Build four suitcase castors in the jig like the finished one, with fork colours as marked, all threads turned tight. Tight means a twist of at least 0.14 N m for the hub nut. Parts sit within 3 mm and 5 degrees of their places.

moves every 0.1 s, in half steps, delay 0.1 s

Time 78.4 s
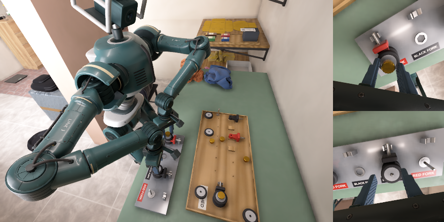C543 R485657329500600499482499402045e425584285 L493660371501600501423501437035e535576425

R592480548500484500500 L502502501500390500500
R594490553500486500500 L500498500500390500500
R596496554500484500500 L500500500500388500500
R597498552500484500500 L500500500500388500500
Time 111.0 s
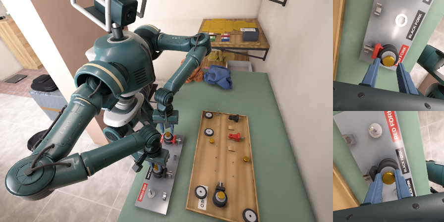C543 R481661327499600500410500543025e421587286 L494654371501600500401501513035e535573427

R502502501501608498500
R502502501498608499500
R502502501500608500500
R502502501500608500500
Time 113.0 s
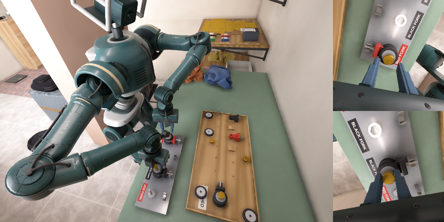C543 R481661327500600500593500464025e421587286 L494653371501600500401501513035e535572427

R500500500500534500500
hold
hold
hold
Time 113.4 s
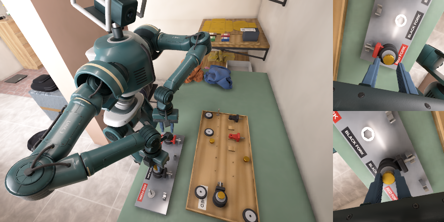C543 R481661328500600500585500447025e421587286 L494653371501600500401501513035e535572427

R500500500500486500500
R500500500500470500500
R500500500500460500500
R500500500500462500511
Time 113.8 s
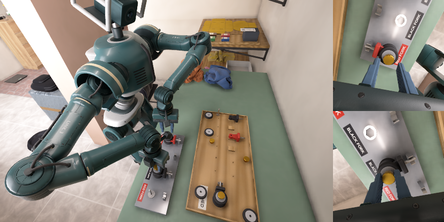C543 R481661328500600500591500459025e421587286 L494653371501600500401501513035e535572427

R500500500500476500500
hold
hold
R500498500500500500500
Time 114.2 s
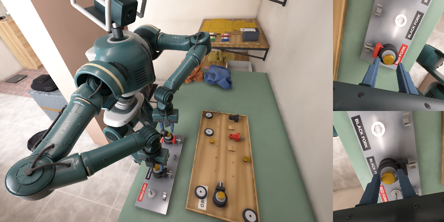C543 R481661327500600500596500472036e421587286 L494653371501600500401501513035e535572427

R500484500
R501468498
R501460498
R500462500
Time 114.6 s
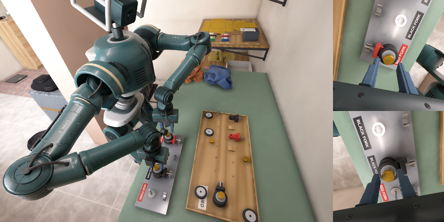C543 R481657327500600500596500472036e420586286 L494653371501600500401501513035e535572427

R499476502
hold
hold
hold
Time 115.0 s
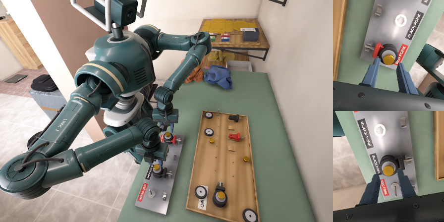C543 R481653327500600500596500472036e419585286 L494653371501600500401501513035e535572427

B501498501
B503491503
R501500498 B506482506
B508477508
B508477508
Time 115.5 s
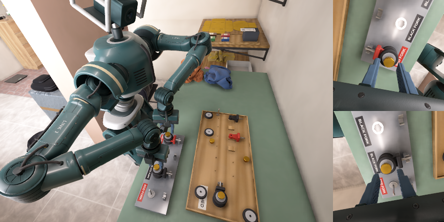C543 R482653325500600500596500473036e420585282 L494653368501600500401501512035e535572424

B506482506
L499498502
hold
hold
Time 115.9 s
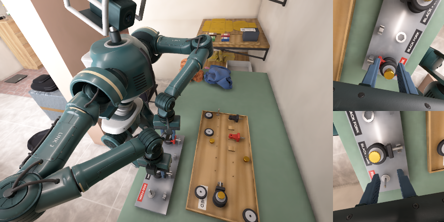C543 R484653317500600500597500475036e423585274 L495653361501600501401501510035e535572418

hold
hold
hold
hold
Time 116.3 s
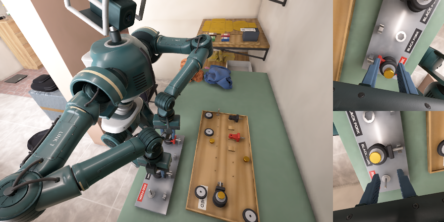C543 R484653317500600500597500475036e423585274 L495653361501600500401501510035e535572418

R510500498 L516500513500486500500
R518502496500496500500 L535502527500470500489
R515502497500474500500 L555504542500464500500
R505500498500446500500 L565504549500464500500
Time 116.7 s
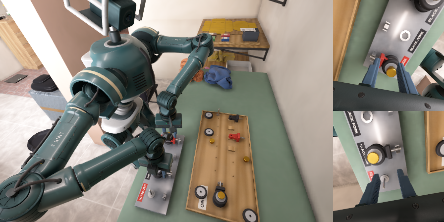C543 R486653317500600500597500476036e424586274 L498653364501600500400501500034e537572421

R500500500500420500500 L567504553500464500500
R500500500500404500500 L567504553500464500500
R500500500500396500500 L570504552502464501500
R500500500500394500500 L570504552502464501500
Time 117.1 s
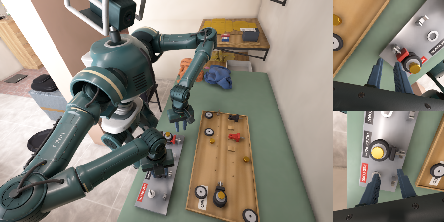C543 R486653317500600500593500536036e425586274 L514654376501600500404501471024e545570439

R500500500500394500500 L569504554500464500500
R500500500500394500500 L567504553500464500500
R500500500500394500500 L567504553500464500500e506492566
R500500500500394500500 L570506552501464498500
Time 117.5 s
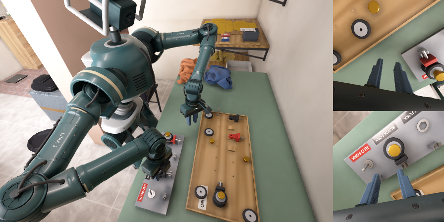C543 R486653317500600500544500590036e425587274 L528655387500600500415500447024e547570454

R500500500500394500500 L570506552501464498500
R500500500500394500500 L567506553502464501500
R500500500502394501500 L567504553500464500500
R500500500502394501500 L569506554500464500500
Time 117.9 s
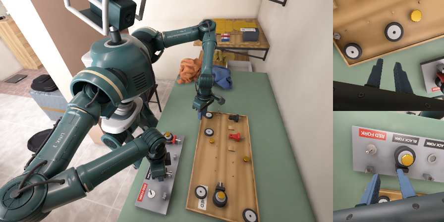C543 R486653317500600499479501598036e425587274 L540656397500600501429501429024e547570464

R498500499500396500500 L570506552501464498500
R500500500500396500500 L568506551503464499500
R500500500500394500500 L568506551500464500500
R500500500500394500500 L566508552500464500500e491500538
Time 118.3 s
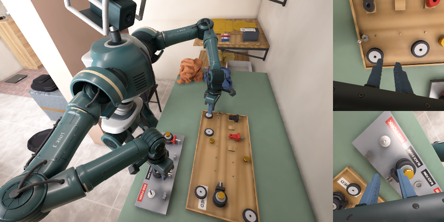C543 R486653317500600499418500557036e425587274 L554657408500600501450501413024e546571474

R500500500500394500500 L558510545500464500500
R500500500500394500500 L547510535501468498500
R500500500500394500500 L527506521501478498500
R505500498500400500526
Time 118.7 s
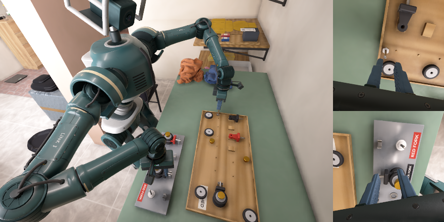C543 R486653317500600499401500485036e425587274 L566659417500600501473501404024e545572481

R529502492500422500500e524508497 L500500500
R554506487500446500500
R574506482500458500500
R582508481502462501500
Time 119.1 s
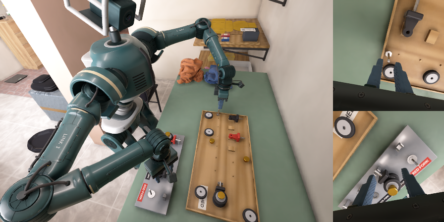C543 R494654315500600499428500431061e433590274 L568659418501600501477501403024e545572481

R585508479500462500500
R585510479500462500500
R584510481500462500500
R584512481500464500500
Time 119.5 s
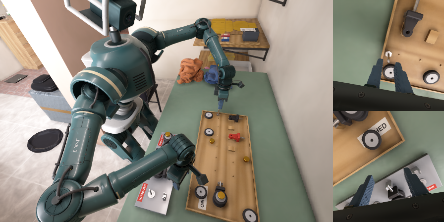C543 R509655311500600500447500415062e443595274 L568659418501600501477501403024e545572481

R572514483498462499500
R557514486498464499500
R530508493500478500500
R511502497500492500500
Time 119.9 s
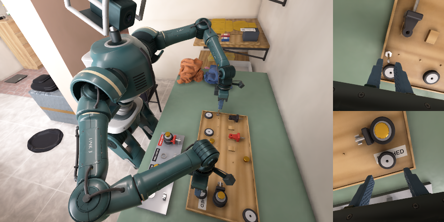C543 R525658308499600499473499404062e456600278 L568659418501600501477501403024e545572481

hold
hold
hold
hold
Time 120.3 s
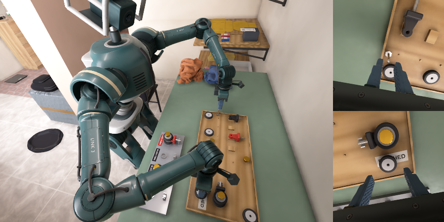C543 R525658308499600499474499403062e456600278 L568659418501600501477501403024e545572481

R499500502
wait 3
R502522501501500498500 L500520500499500502500
R502544501 L497538501
R500556500 L497548501
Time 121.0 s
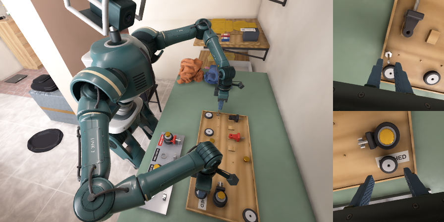C543 R526661308500600500474500403062e456600278 L567662418500600501477501403024e545573481

R500552500 L498544499
R500552500 L498532499
R500550500 L500516500500500500476
R500534500
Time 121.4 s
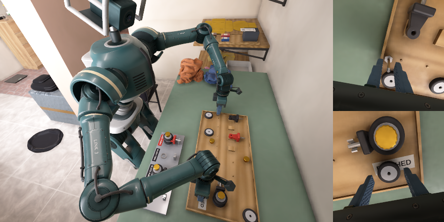C543 R526672308500600500474500403062e456604279 L567669418500600501477501403024e546578479

R499516502
L500500500
R500502500
hold
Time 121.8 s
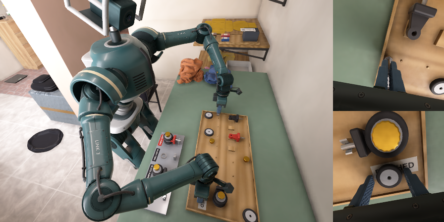C543 R526675308500600500474500403062e457606280 L567670418500600501477501403005e546578479

R500500500500500500474
hold
hold
hold
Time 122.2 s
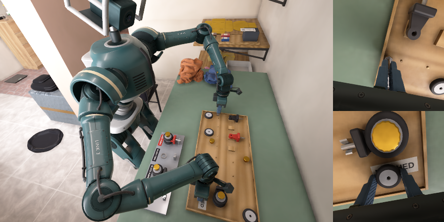C543 R526675308500600500474500403048e457606280 L567670418500600501477501403005e546578479

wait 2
L499492497
L496478495500502500500
R500492500 L483460485
R498476499 L463446467
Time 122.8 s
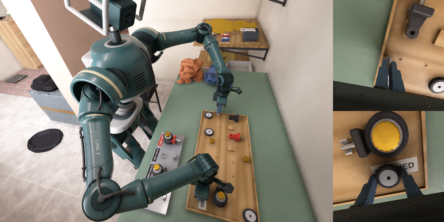C543 R526675308500600500474500403048e457606279 L567667417500600501476501403005e546576479

R485456499 L442444452e503464472
R467436499 L427450440500502500500e504462462
R447430498 L420462432
R429440497 L417472430
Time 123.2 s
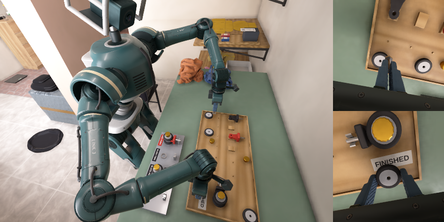C543 R522667308500600500474500403048e453602278 L556657409500600501476501403005e546570475

R414456496 L415480429
R407468497 L414484426500502500500
R404480498 L414490426
R404488498 L414494426499502502500
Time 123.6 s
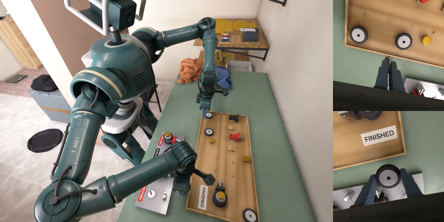C543 R503656307500600500474500403048e433591274 L537652392501600501475501403005e547567456

R405494496 L413496428499502502500e489498409
R403500497 L414498426e482496405
R411508497 L414502426500502500500
R431514498 L414506426
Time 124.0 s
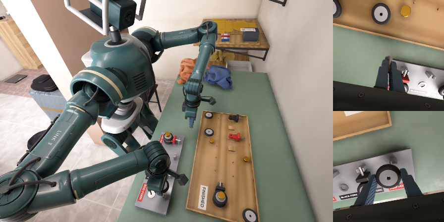C543 R486655306500600500474500403048e419582275 L521651378500600501474501404005e545567442

R458514499 L413508428
R480508499 L415512429
L416520427497502501500
L418528428
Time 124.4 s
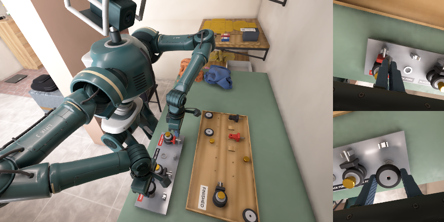C543 R475658306500600500474500403048e411575278 L501653361500600501473501404005e535571418

L429534441500502500500
L451536459500502500500e466548453
L473530477e486546479
L491516491
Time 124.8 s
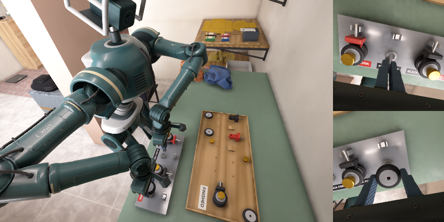C543 R475658306500600500474500403048e411575278 L489660351501600501472502404005e528578408

hold
hold
hold
R498508499 L502514501e503522504
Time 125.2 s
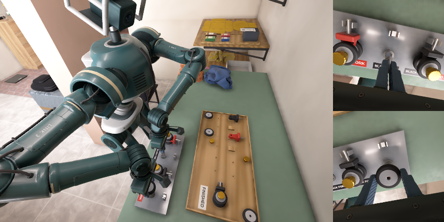C543 R475658306500600500474500403048e411575278 L488662350500600501472501404005e527581407

R496516498 L502528501498498499500e503544506
R498522499 L500528500e502544505
R500522500 L501518498e499526502
R500528500 L500514500e499524502
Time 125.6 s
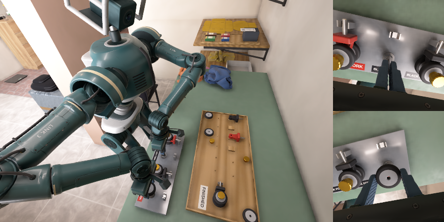C543 R475661306500600500474500403048e412576277 L488666350501600500472500404005e528587408

R501534498 L500510500e502520505
R500544500 L500506500e499514502
R500546500 Le501506503
R500532500
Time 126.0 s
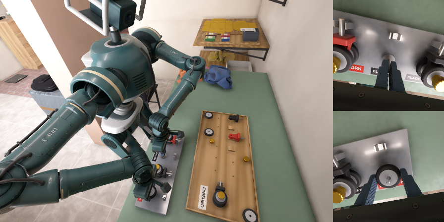C543 R475669306500600500474500403048e414579276 L488668350501600500472500404005e528591409

R500518500
hold
R500502500
hold
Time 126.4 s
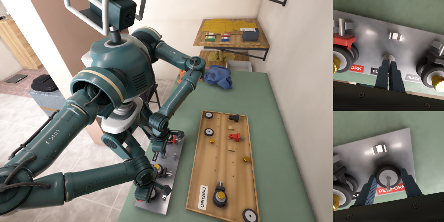C543 R475673306500600500474500403048e416581276 L488668350501600500472500404005e528591409

hold
R500500500500500500510 L500500500501500498515
hold
L500500500500500500500
hold
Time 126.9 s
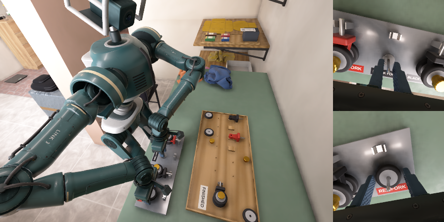C543 R475673306500600500474500403058e416581276 L488668350501600500472501404020e527591408

R500488500
R500468500
R504442502 L500488500
R510420507 L500468500
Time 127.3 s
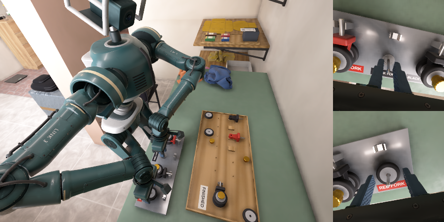C543 R475666306500600500474500403058e414578277 L488667350501600500472501404020e528591408

R530422520500500500487 L509448509500500500540
R563448539 L522438523500498500540
R589474555 L542444540500498500540
R600486559e626580486 L558464557
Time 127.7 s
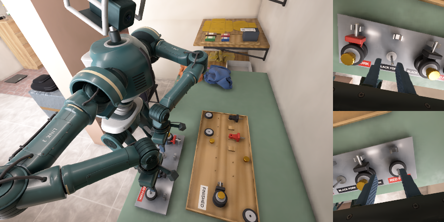C543 R484655311500600500474500403045e417580276 L491657353501600500473500404035e531586411

R599490560e632568498 L568482569
R598494562e632556510 L572492573
R597498561 L572496573
R598498559 L572498573
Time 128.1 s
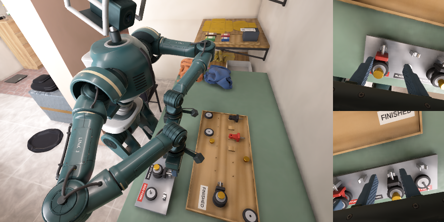C543 R505653324500600500474500403045e444595274 L505653367501600500473500404061e541581427

R597500561 L572502573
R597502561 L573504572
R598502559 L572504571
R598502559 L572506571
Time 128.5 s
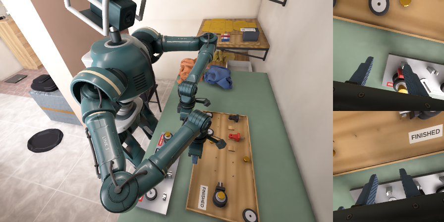C543 R528653338500600499474499403045e473604285 L522654384501600500473500404061e548579451

R597504561 L571508572502498501500
R597506561 L572510573
R598506559 L571514572
R598508559 L572516571
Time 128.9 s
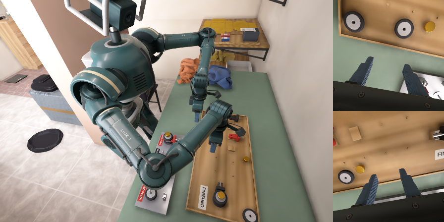C543 R548654351499600499474499403045e492605300 L536656399500600500474500403061e548580470

R598510559 L572520571e488498568
R598512559498502499500 L570526570
R595514556 L559530560
R593518555501500498500 L542536542
